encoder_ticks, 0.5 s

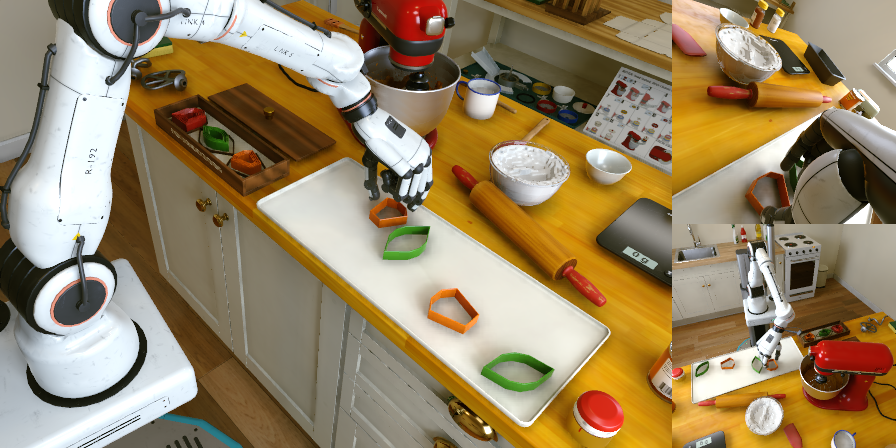R joints -11 19 104 -62 60 79, 660 1 965, 0 0 -100, 55 -83 0, 34, tips 21 28 177, 21 105 178, 9 62 105, -14 57 94, -30 56 85. Torso joints 501. Base. Camera 39 -600 1649, 47 58 -67, 81 -58 6
1921,2261,3228,1346,2736,2942,34,21,28,177,21,105,178,9,62,105,-14,57,94,-30,56,85,501,0,0,2048

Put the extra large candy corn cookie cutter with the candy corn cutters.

1924,2261,3229,1352,2733,2944,44,21,21,177,21,112,178,9,62,104,-14,58,93,-29,55,84,501,0,0,2048
